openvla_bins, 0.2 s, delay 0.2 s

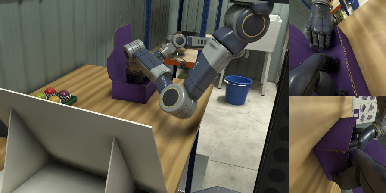R -21 -97 1428, -73 52 44, -29 35 -89, 5, tips 16 39 123, 21 59 124, 4 59 125, -13 59 121, -28 58 109. L -34 -20 1304, -11 91 39, -9 38 -92, 60, tips 15 -8 124, 21 -83 125, 4 -84 125, -13 -85 122, -27 -87 109. Base. Camera 1280, 6 -92 -38

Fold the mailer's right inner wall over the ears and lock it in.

127 133 130 128 128 128 0 129 125 129 127 129 128 128 128 128 128 129 128 128 128 128 128 128 128 128 128 128 157 128 128 128 128 128 128 128 128 128 128 128 128 128 128 128 128 128 128
